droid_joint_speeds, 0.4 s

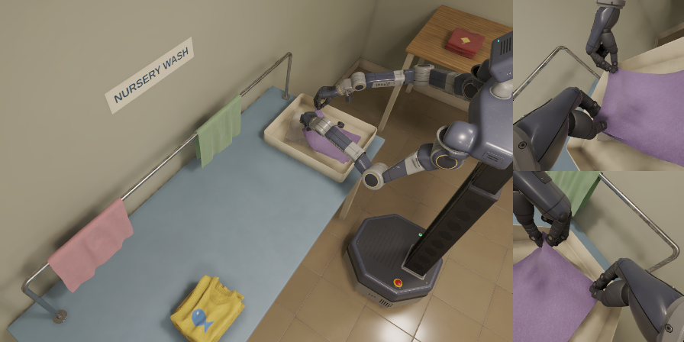R joints 26 64 -84 60 51 -33 18, 689 -87 933, 20 9 -98, 89 40 22, 0, tips 15 43 125, 24 48 125, 7 53 127, -10 43 56, -22 41 51. L joints 9 41 -24 59 -135 52 134, 668 63 923, 27 -12 -96, -65 71 -27, 0, tips 16 -37 125, 27 -52 126, 7 -51 126, -10 -43 56, -22 -42 51. Torso joints 655. Base. Camera 174 1280 2218, 33 -52 -79, -82 -57 3

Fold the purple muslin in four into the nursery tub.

[-0.10, 0.05, 0.05, -0.25, 0.24, 0.06, -0.25, 1.00, 0.000, 0.000, 0.000, 0.000, 0.000, 0.000, 0.000, 0.000, 0.000, 0.000, 0.000, 0.000, 0.000, 0.000, 0.000, -0.10, 0.19, 0.02, -0.30, 0.09, -0.10, -0.07, 1.00, 0.000, 0.000, 0.000, 0.000, 0.000, 0.000, 0.000, 0.000, 0.000, 0.000, 0.000, 0.000, 0.000, 0.000, 0.000, 0.000, 0.000, 0.000, 0.000]
